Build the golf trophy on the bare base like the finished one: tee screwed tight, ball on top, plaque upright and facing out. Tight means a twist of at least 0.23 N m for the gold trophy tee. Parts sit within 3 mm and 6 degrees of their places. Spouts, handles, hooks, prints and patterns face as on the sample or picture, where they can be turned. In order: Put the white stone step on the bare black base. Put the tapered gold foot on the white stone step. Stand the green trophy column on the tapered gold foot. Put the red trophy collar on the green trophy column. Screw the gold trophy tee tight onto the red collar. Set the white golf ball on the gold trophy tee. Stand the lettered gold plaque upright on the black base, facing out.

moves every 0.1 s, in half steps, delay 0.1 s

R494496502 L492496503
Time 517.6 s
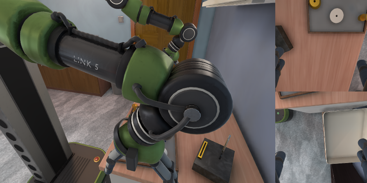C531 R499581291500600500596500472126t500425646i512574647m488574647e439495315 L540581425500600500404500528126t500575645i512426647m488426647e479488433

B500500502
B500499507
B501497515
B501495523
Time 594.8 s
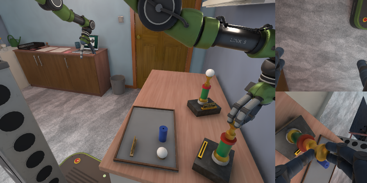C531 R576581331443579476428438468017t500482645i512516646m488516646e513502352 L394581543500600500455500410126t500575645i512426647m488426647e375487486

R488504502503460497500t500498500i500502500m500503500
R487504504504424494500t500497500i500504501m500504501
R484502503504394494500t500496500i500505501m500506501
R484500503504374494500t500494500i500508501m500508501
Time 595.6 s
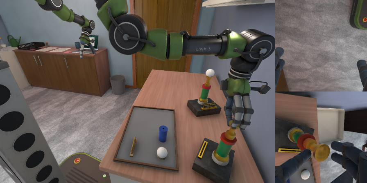C531 R574582332498583444499444417036t500473645i512527646m488526646e487520357 L394581543500600500455500410126t500575645i512426647m488426647e375487486

R490498495507366502500
R491498492506366504500
R494498494506366504500
R494498494504366505500
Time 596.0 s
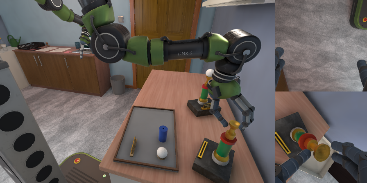C531 R574581331538585464563448442036t500473645i512526646m488526646e478524356 L393581543500600500455500410126t500575645i512426647m488426647e375487486

R495498491501366504500
R497498491499368503500
R499498492498368501500
R499500492500366500500
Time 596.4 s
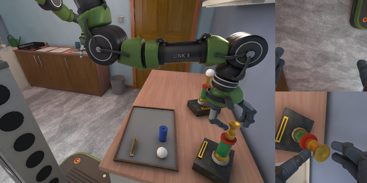C531 R574581330550586503586450507036t500473645i512526646m488526646e478524353 L393581543500600500455500410126t500575645i512426647m488426647e375487486

R501498491500366500500
R502498493498366501500
R504498494498366501500
R505498496498366501500
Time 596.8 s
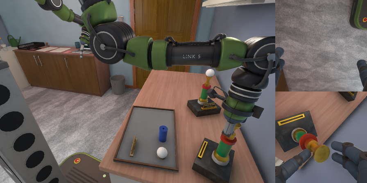C531 R574582330531586539553450569036t500473645i512526646m488526646e486520348 L394581543500600500455500410126t500575645i512426647m488426647e375487486

R505498496498366501500
R504498499498366501500
R504498501498368501500
R505496503500368500500
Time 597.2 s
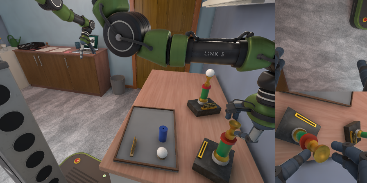C531 R575582330491587549484450585036t500473645i512526646m488526646e497513345 L394581543500600500455500410126t500575645i512426647m488426647e375487486

R503496503500370500500
R503496503500388500500
R501498504499412498500
R500498500499446498500
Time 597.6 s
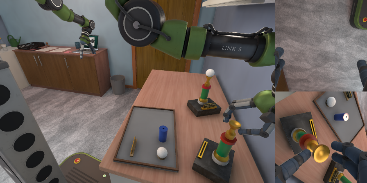C531 R575582330459586529430450551036t500473645i512526646m488526646e504508346 L394581543500600500455500410126t500575645i512426647m488426647e375487486

hold
hold
hold
hold
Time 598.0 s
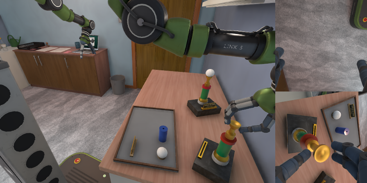C531 R575581330456587522422450539036t500473645i512526646m488526646e504508347 L394581543500600500455500410126t500575645i512426647m488426647e375487486

hold
R496498499
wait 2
R496496499
hold
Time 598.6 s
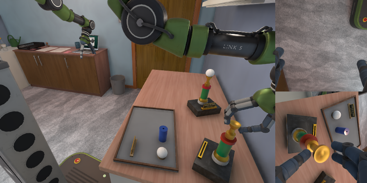C531 R575582330456587522423450539036t500473645i512526646m488526646e504509347 L394581543500600500455500410126t500575645i512426647m488426647e375487486

hold
hold
R497500499t500504500i500496500m500496500
R499500498500502500500
Rt500504500i500496500m500496500
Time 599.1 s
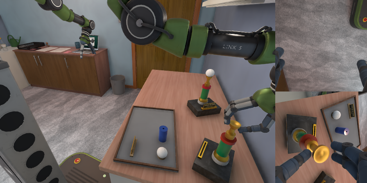C531 R575582330456587522423450539031t500476645i512524646m488524646e504508347 L394581543500600500455500410126t500575645i512426647m488426647e375487486

R499498496500506500500t500504500i500496500m500496500
R495498497500518500500t500504500i500496500m500496500
R495498497500538500500t500504500i500496500m500496500
R492498496500572500500t500499500i500500501m500500501
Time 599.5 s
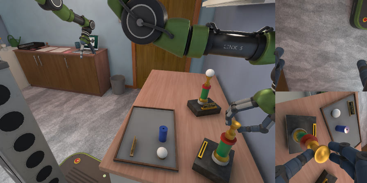C531 R575582330458587527427450548024t500479645i512520647m488521647e504509346 L394581543500600500455500410126t500575645i512426647m488426647e375487486

R492498494500604500500t500505498i500497499m500496499
R489498493500624500500t500511496i500492497m500492497
R488498496500632500500t500515495i500489496m500489496
R489498497500634500500m500489496
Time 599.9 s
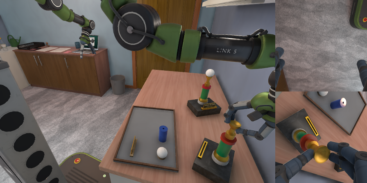C531 R575582330486587548475450583022t500480645i512519646m488520646e497513345 L394581543500600500455500410126t500575645i512426647m488426647e375487486

R489498499500634500500t500514495i500490497
R490496501500634500500m500489496
R490496501500634500500
R491496503500634500500
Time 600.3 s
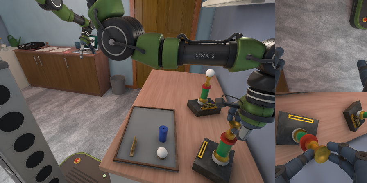C531 R574582330526587542545450574021t500481645i512519646m488519646e486520348 L394581543500600500455500410126t500575645i512426647m488426647e375487486

R491496505500634500500
R494496506500634500500
R496496506502634499500
R496496506502634499500
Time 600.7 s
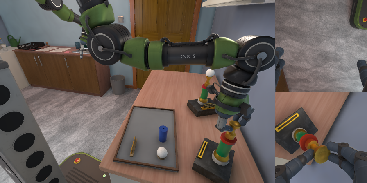C531 R574582331549587509585450516021t500481645i512518646m488519646e479524353 L394581543500600500455500410126t500575645i512426647m488426647e375487486

R497496505502636499500
R500498506500636500500
R500498506500634500500
R501496504500634500500
